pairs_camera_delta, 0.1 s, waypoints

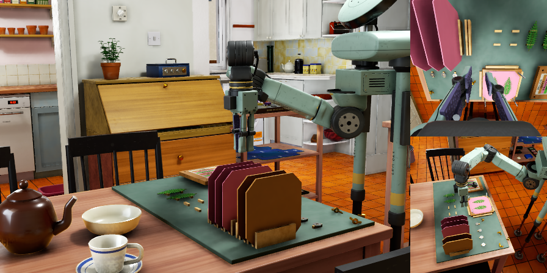R 100 21 1358, 3 99 16, -52 -13 85, 27. Base. Camera 1199, -2 -99 -16

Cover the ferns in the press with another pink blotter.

position x=-16 y=+4 z=-61 rotation rx=-0.2 ry=-0.6 rz=+0.6 grip=-6 | base forward=+0 left=+0 turn_left=+0.0
